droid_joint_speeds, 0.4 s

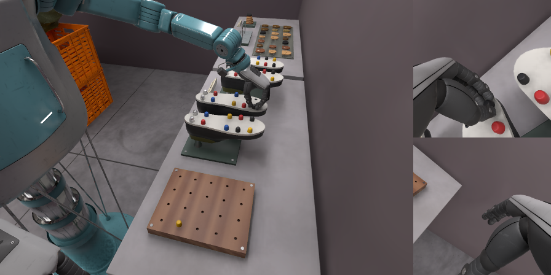R joints 29 34 -29 137 24 -107 46, 407 -197 240, 0 0 -100, 100 0 0, 96, tips 15 -12 123, 21 106 124, 4 106 125. L joints 43 59 -47 77 53 -47 25, 548 461 122, 1 0 -100, -99 -12 -1, 7, tips 15 -34 125, 24 -57 125, 6 -56 126. Torso joints 400. Base. Camera 627 -218 586, -26 68 -68, 94 34 -1

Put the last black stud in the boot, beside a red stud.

[0.00, 0.00, 0.00, 0.00, 0.00, 0.00, 0.00, 0.00, 0.000, 0.000, 0.000, 0.000, 0.000, 0.000, 0.000, 0.000, 0.000, 0.00, 0.00, 0.00, 0.00, 0.00, 0.00, 0.00, 0.88, 0.000, 0.025, 0.006, 0.003, -0.016, 0.004, 0.001, -0.018, 0.005, 0.000, 0.000, 0.000, 0.000]
